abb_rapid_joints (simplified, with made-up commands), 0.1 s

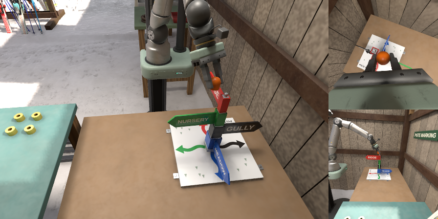R joints -40 14 -33 106 32 34 -41, 591 144 362, 48 25 -84, 47 -88 1, 37. Torso joints 510. Base. Camera 1100 -88 740, -72 9 -69, 11 99 1
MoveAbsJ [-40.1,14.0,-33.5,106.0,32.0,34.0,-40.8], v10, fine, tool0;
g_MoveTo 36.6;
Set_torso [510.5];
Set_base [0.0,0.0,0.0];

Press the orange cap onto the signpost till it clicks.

MoveAbsJ [-44.3,16.3,-34.5,103.3,28.8,33.0,-31.1], v300, fine, tool0;
g_MoveTo 26.7;
Set_base [0.0,-0.1,0.0];
